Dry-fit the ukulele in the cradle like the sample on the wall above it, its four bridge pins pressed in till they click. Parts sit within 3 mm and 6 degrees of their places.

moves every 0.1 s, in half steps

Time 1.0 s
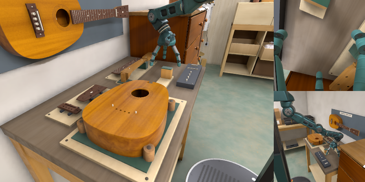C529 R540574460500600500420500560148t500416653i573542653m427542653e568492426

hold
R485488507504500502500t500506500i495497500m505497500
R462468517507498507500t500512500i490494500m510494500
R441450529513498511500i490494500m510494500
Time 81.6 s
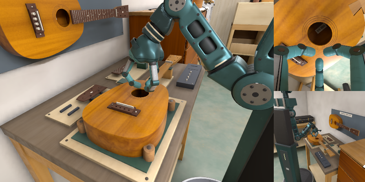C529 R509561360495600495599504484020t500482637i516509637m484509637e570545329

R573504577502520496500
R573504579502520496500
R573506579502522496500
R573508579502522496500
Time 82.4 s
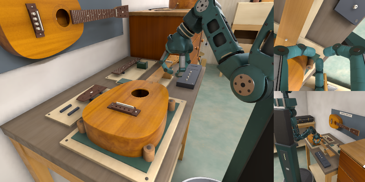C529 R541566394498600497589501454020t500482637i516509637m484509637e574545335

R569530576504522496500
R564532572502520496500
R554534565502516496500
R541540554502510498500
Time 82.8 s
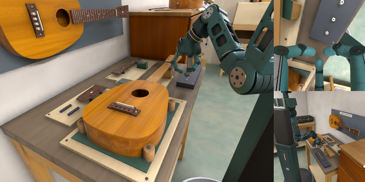C529 R555573410500600499581500441020t500482637i516509637m484509637e575544341

R527546539
R514542523502502498500
R507532511
R504522502
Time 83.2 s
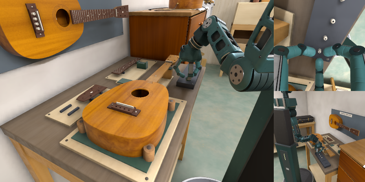C529 R559582416500600499579499439020t500482637i516509637m484509637e576544343

R500518500
R498514500
hold
hold
hold
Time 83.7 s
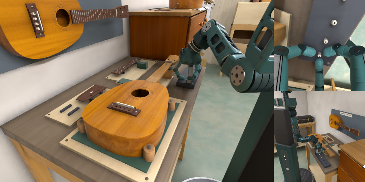C529 R559584416500600500579500439020t500482636i516509637m484509637e576544342

Rt500505500i496497500m504497500
hold
Rt500505500
Rt500504500i496497500m504497500
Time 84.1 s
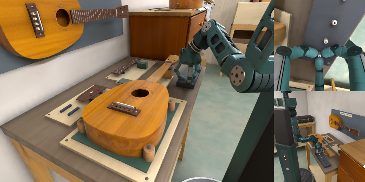C529 R559584416500600500579500439010t500487636i512507636m488507636e576544342

Rt500504500i496498500m504498500
Rt500504500i496498500m504498500
Rt500504500i498499500m504498500
Rt500501499i498499498m502499498
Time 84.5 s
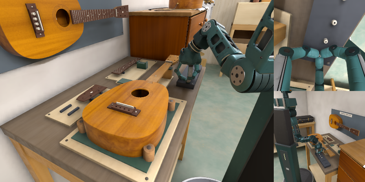C529 R559584416500600500579500439004t500490637i510506637m491505637e576544342

Rt500502497i496497496m504498496
hold
Rt500502498i496498497
Rm503498498
hold
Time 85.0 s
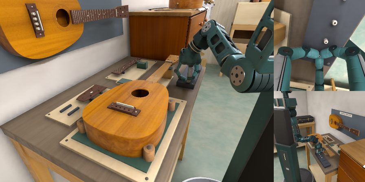C529 R559584416500600500579499439004t500490635i509505636m491505635e576544342

hold
R500486500
R500472500
R500466500
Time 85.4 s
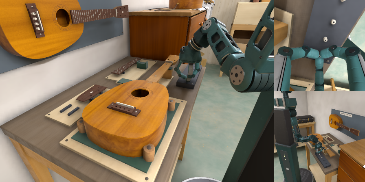C529 R559581416500600500579500439004t500490635i509505636m491505636e576544343

R498462496
R489452485
R478444472500498500500
R460448454498486500500
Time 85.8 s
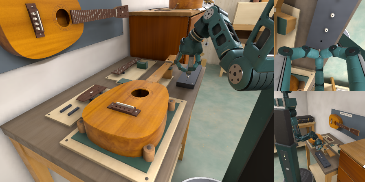C529 R557571413500600500580500440004t500490635i509505636m491505636e576543344

R441458439498474500500
R432468432500466500500
R428476427498464502500
R431480424498462502500
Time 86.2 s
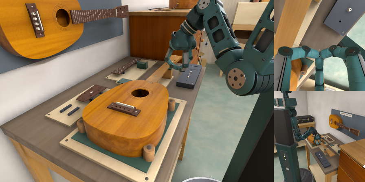C529 R543563398501600500592500460004t500490635i509505636m491505636e573544340

R433482420498462500500
R435486418498462500500
R437490416498462502500
R440492412498462502500
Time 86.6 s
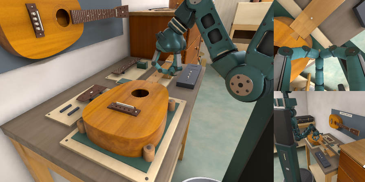C529 R529560380501600500599499488004t500490635i509505636m491505636e571545335

R442494410500462502500
R444498409498462502500
R444498411498462502500
R439498416498462502500
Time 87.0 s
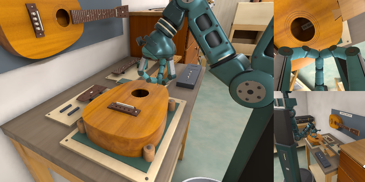C529 R516559360501600500599499517004t500490635i509505636m491505636e570545330

R430498426498462502500
R417498440498462500500
R408500454498464500500
R411504464498470502500
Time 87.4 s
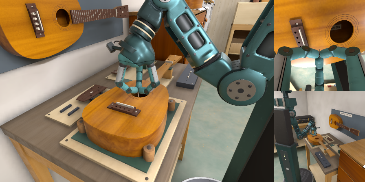C529 R499559346501600500590499544004t500490635i509505636m491505636e559543332

R422506473500476502500
R441510481500486502500
R463512487
R482508494
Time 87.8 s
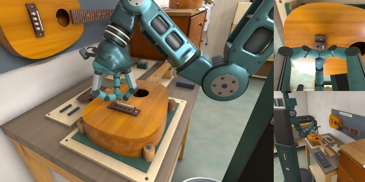C529 R486561342501600500584499554004t500490635i509505636m491505636e551541333

hold
hold
hold
R500504500
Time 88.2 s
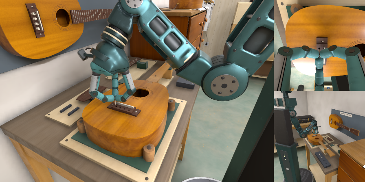C529 R485561342500600500584500554004t500490635i509505636m491505636e551541333

R500508500498498500500
R500508500
R500508500
R500510500
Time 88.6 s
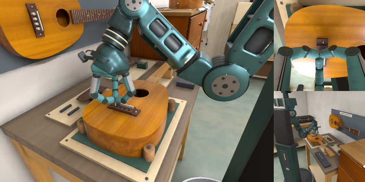C529 R485563342500600499584500555004t500490635i509505636m491505636e552541333

R502510500
R502510500
R500508500
R500506500
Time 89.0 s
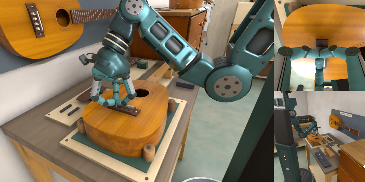C529 R485565342500600499584500555004t500490635i509505635m491505635e553542333

hold
hold
R498504500t500501500i498498499m502499499
Ri499499500m501499500
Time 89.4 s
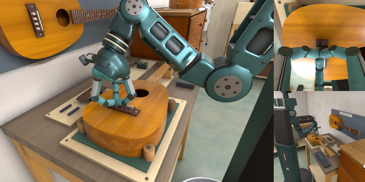C529 R485565342500600499584500555003t500490635i509505635m491505635e553542333

Rt500499500i501500500m499500500
R500500500t500498500i501501500m499501500
R502488500t500498500i502501500m498501500
R502478500502502500500t500498500m498501500
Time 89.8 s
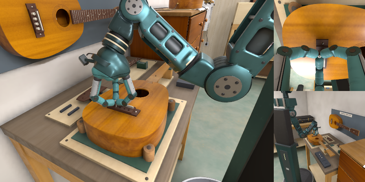C529 R485564342501600499584500555007t500488635i510506636m490506635e552542333

R502484500
Ri501501500
Rt500499501m499501501
Rt500498501i501501501
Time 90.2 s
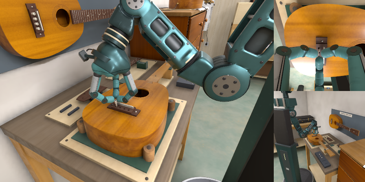C529 R486562342500600500584500554010t500487635i512507635m489507635e552541333

Rm499501501
hold
hold
hold
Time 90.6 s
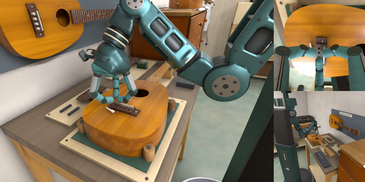C529 R486562342500600500584500554012t500485636i512507636m488507636e552541333

hold
hold
hold
hold
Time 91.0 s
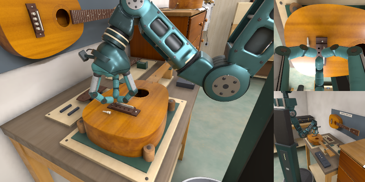C529 R486562342500600500584500554012t500485636i512507636m488507636e552541333

R495500491502492500500t500499500i502501500m498501500
R487500483504482498500t500498500
R484502478506478497500i502501500
R484502478506476497500
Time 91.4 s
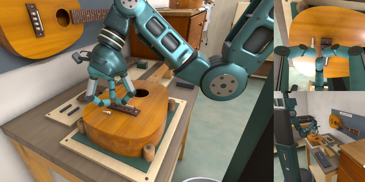C529 R484562339502600503578497563015t500484636i514508636m486508636e549541332

R486502481504478496500
R489502485504482496500
R493500491502490498500
hold
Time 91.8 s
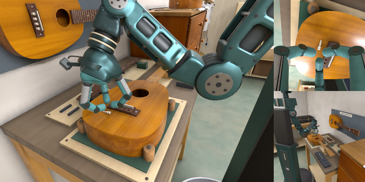C529 R481562336503600506569493572016t500483636i514508636m486508636e545539332

hold
hold
R500508500
R500518500
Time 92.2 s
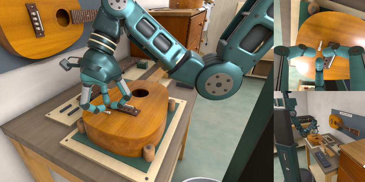C529 R481564336503600506569493572016t500483636i514508636m486508636e546539332

R500524498500498500500
R502522498
R500516500
R500512500
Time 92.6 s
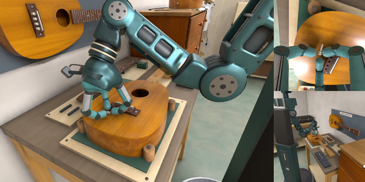C529 R481568335503600506568493573016t500483636i514508636m486508636e548540331

R500512500
R500510500
R500506500
hold
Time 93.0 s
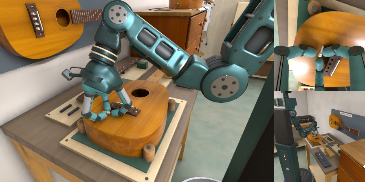C529 R481569335503600506568494573016t500484635i514508636m486508636e548540331

hold
Rt500502501i498499500m502499500
Rt500504501i496498500m504498500
Rt500504501
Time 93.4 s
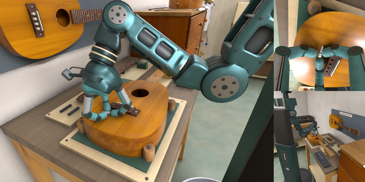C529 R481569335503600506568494573011t500487636i512507637m488507636e548540331

Rt500504501i496497500m504498500
Rt500503501i496497500m504498500
Rt500503501i499500500m501500500
Rt500500499i498499498m502499498
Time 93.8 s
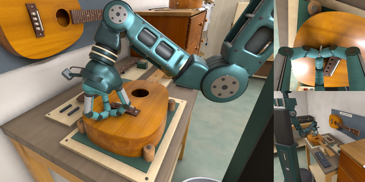C529 R481569335503600506568494573006t500490636i510506637m490506637e548540331

Rt500501498i495497496m504498496
hold
Ri496498497
Rm504498498
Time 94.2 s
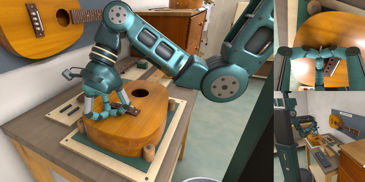C529 R481569335503600506568493573005t500489635i509505636m490506636e549541331

hold
hold
R500494500
R500488500
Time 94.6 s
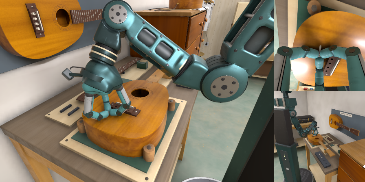C529 R481569335503600506568493573005t500489635i509505636m491505636e548540331

R500486500t500501500i498499499m501499499
R500486500
R500486500
R500484500
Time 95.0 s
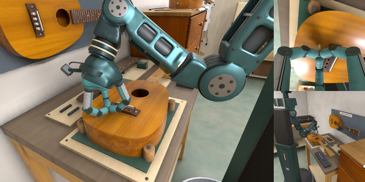C529 R481566335503600506568493573005t500489636i509505636m491505635e547540331

R498484500
R498488500
R500494500t500502499i498498499m501499500
Ri498498499m501499500
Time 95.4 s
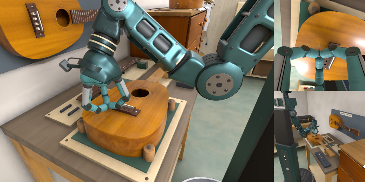C529 R481563335503600506568493573005t500489636i509505636m491505636e546539331

Rt500503498i498498498
Ri498497498m501498499
Ri497497498m501498499
Ri497497498m501498499
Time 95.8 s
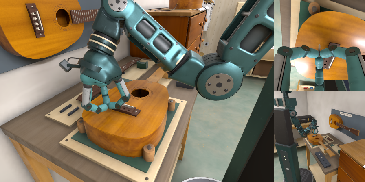C529 R481563335503600506568493573004t500489636i509505636m491505636e546539332

R502498500500502500500i497497498m501498499
R510488505494508503500i497497498m501498499
R521478512490514505500i497497498m501498499
R544480524491522505500i497497498m501498499
